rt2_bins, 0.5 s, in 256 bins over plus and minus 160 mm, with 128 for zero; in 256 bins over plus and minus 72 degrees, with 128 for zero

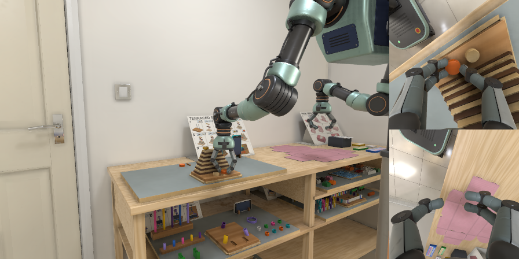R 422 -229 192, 0 0 -100, 87 50 0, 35, tips 0 -26 130, 12 26 131, -12 25 131. L 364 390 55, 0 0 -100, 47 88 0, 19, tips 0 18 145, 12 -19 146, -12 -18 146. Base. Camera -496 835 326, 93 -34 -10, -34 -94 -2

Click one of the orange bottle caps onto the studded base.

0 128 128 128 128 128 128 185 128 128 128 128 128 128 128 128 128 128 127 121 129 128 127 247 128 127 127 128 129 127 128 129 128 128 128 128
